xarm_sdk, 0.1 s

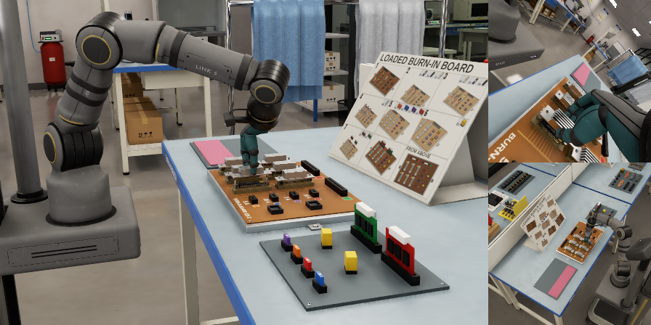R 410 -135 866, 0 1 -100, 1 100 1, 18, tips 13 23 104, 18 53 105, 4 54 105. Base. Camera 119 -1230 1185, 24 94 -26, 97 -25 -3
arm.set_servo_cartesian([410.3, -135.5, 866.2, 179.7, 0.2, 179.2])
arm.set_gripper_position(188)
arm.move_thumb(12.6, 23.3, 104.4)
arm.move_index(17.6, 53.4, 105.4)
arm.move_middle(3.6, 54.0, 105.4)
base.move(0.0, 0.0, 0.0)

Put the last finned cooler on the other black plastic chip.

arm.set_servo_cartesian([408.4, -139.6, 864.5, 179.9, 0.1, 179.2])
arm.set_gripper_position(34)
arm.move_thumb(14.7, 43.1, 97.3)
arm.move_index(17.0, 39.5, 100.5)
arm.move_middle(3.7, 47.0, 102.2)
